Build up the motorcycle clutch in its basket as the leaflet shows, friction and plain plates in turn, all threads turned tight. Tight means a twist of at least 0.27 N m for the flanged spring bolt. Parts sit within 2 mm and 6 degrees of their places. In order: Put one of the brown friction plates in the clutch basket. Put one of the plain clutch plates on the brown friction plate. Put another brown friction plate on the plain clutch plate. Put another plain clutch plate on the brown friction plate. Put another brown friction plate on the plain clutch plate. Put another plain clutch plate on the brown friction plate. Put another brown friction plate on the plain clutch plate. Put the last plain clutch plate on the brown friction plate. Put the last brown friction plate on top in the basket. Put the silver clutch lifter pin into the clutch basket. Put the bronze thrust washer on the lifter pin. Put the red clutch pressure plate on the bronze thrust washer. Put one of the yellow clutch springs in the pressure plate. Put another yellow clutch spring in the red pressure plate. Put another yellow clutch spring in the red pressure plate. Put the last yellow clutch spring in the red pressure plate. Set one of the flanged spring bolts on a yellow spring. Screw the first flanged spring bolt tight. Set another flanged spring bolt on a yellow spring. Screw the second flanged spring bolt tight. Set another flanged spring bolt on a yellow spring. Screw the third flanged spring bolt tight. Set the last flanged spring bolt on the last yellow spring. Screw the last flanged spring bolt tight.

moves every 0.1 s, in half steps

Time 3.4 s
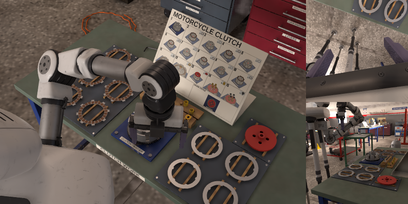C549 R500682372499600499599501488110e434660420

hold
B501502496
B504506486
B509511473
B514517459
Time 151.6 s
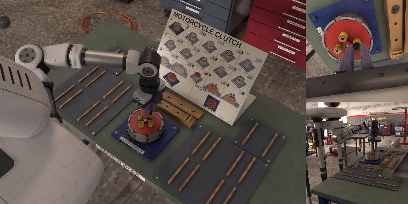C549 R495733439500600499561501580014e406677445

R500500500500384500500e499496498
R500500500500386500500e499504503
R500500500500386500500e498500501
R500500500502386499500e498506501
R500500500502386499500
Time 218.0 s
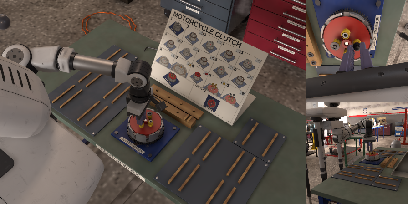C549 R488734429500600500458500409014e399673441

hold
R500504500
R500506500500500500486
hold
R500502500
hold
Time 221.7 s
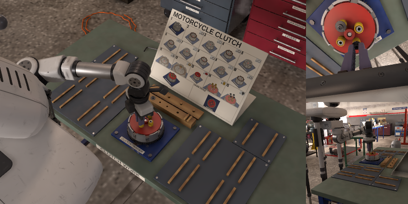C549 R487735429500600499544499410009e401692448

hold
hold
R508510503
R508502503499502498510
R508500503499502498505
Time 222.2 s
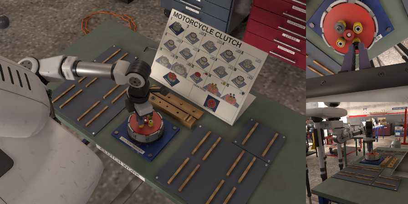C549 R487735429499600498542499409009e401692448

hold
R508498503
hold
hold
R499498498
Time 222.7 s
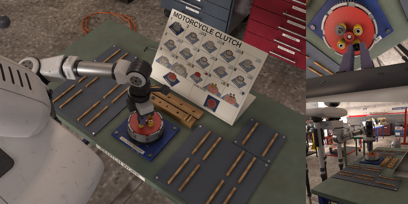C549 R488734429500600498541498409014e401692448

R500486500
R500472500
R500462500
R500464504500494500506e497462490
R506480521500466500500e491456487
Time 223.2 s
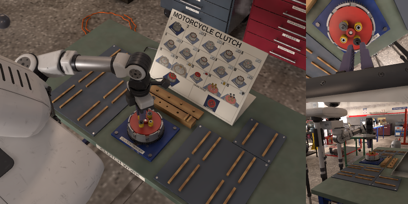C549 R488727430500600498545498411014e401687447

R511496539500438500500e496462488
R516504550500420500500e503468492
R517506554500414500500e507468492
R517504554500412500500e510468493
R517504554500412500500e512470494
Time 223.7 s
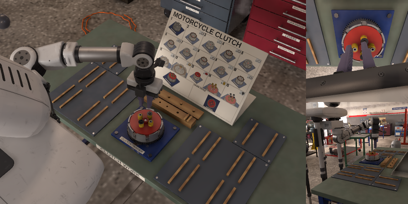C549 R492727443501600498594499465020e402678444

R517506554500414500500e515472495
R517510554500414500500e518494504
R514514554500412500500e517512511
R513520552500412500500e516508510
R510524551501414502500
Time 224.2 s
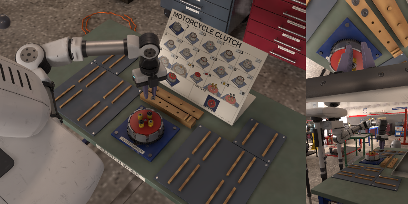C549 R496731458501600498590500543020e406676446

R509526549503414501500e518508509
R508530547503412501500e514528515
R509534545500412500500e515520512
R507538541500412500500
R507540535502416499500
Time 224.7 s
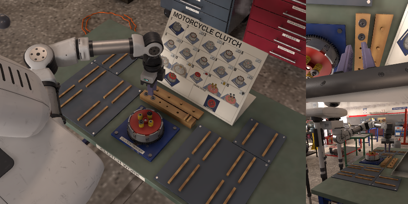C549 R499740469500600498532501595020e411679448

R505538522502430499500
R501532511500446500500
R499520503500470500500
hold
hold
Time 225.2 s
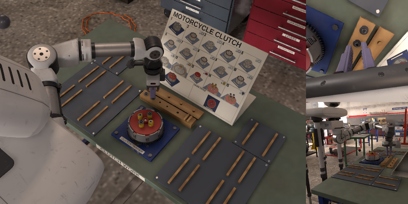C549 R499745472500600499500501600020e412680449

hold
R502508499
R504518498
R504522498
R503520501
R500514500
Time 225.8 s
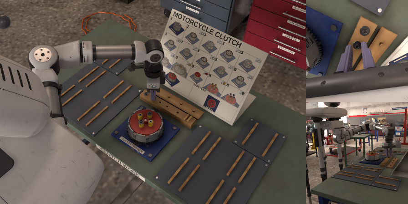C549 R500749471500600499500501600020e413681449

R500508500
R500504500
hold
R500500500500500500480
hold
hold
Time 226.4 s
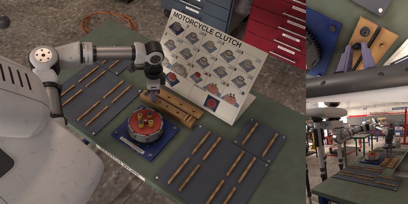C549 R500750471500600499500501600020e413682450

hold
hold
hold
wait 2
R500492500
R500480500
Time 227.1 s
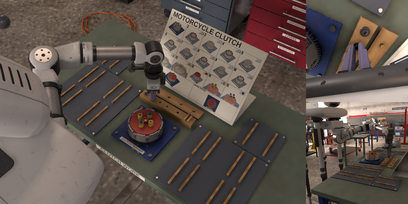C549 R500750471500600499500501600008e413682449

R500464500
R500452500500494500500
R500446496500468500500e498478492
R499446489500440500500e497488495
R497444481500422500500e492500497
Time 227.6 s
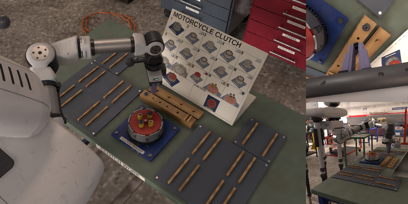C549 R500738470500600499478501598008e412677448

R495446473500414500500e490492494
R494452462500412500500e490480489
R494462454500412500500e491484491
R494476445500414500500e488494495
R496488439500414500500e489500497
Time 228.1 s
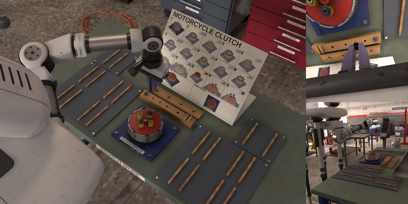C549 R498727460500600500416500554008e409674446

R497496437498412501500e492500497
R497500437498412501500e493504499
R497500437500412500500e495500498
R497500437500412500500e495500498
R499500436499412498500e499498498
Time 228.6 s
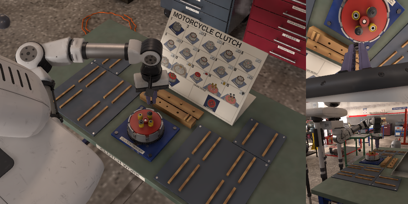C549 R497726443500600500403500477008e407674445

R498504438499414498500e500502500
R498510447500424500500e501492497
R497516459498436501500
R499516476498454501500
R500514491500470500500
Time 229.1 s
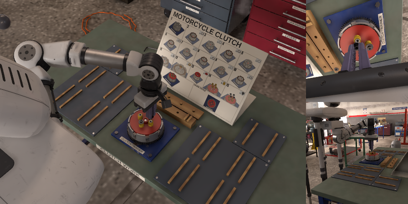C549 R496729431499600499435499424008e408671444

R501510497499486498500
hold
hold
hold
R498502501
R498506501
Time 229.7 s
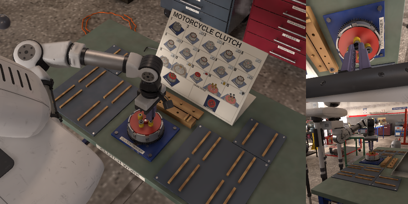C549 R496730430500600499440499420008e407671444

R498508501
R500508500
R500508500
R500508500
R500510500
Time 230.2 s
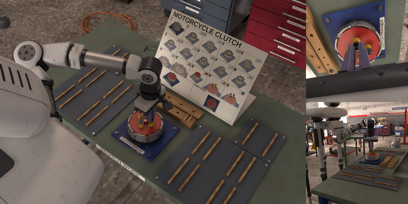C549 R496732431500600499440499420008e407672444

R500510500
R500506500
R500504500
hold
hold
R500504500501544502500
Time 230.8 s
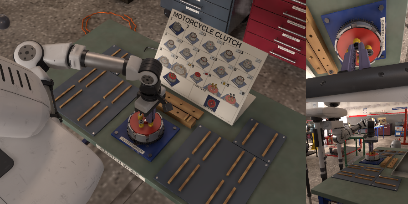C549 R496734431500600499440499420008e407672444

R500504500501590502500e506542520
R499504498500610500500
R499504498498612501500
R499504498498614501500e506550517
R499504498498614501500
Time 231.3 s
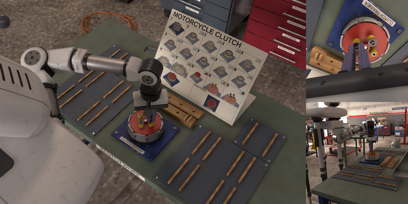C549 R496734431500600499400500499008e408683449

R499504498500614500500e510554515
R499504498500614500500e506530508
R499504498498614501500e501508502
R497504499499614503500e499492498
R497504499501614502500e499494498
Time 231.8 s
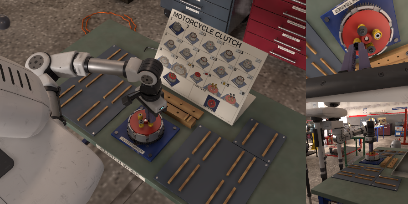C549 R496734431500600499447501585008e410689450

R497504499501614502500e501506502
R497504499499614503500e500498500
R497504499499614503500
R497504499498614501500e497500499
R497504499498614501500e497500499
